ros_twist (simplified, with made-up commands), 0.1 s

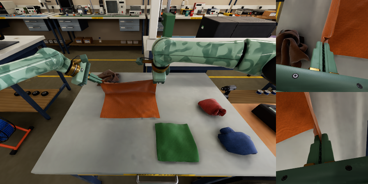R 636 -89 938, 42 0 -91, 91 0 42, 2. L 644 205 931, 35 -58 -74, -90 0 -43, 2. Base. Head 0 43. Camera 197 0 1268, 73 0 -68, 0 -100 0

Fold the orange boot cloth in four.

right_twist: {linear: {x: -0.098, y: -0.011, z: -0.045}, angular: {x: 0.00, y: -0.16, z: 0.01}}
right_gripper: {position: 0.000}
left_twist: {linear: {x: -0.081, y: -0.013, z: -0.042}, angular: {x: 0.06, y: -0.15, z: 0.02}}
left_gripper: {position: 0.000}
cmd_vel: {linear: {x: 0.000, y: 0.000}, angular: {z: 0.00}}
head: {pan: 0.00, tilt: 0.00}
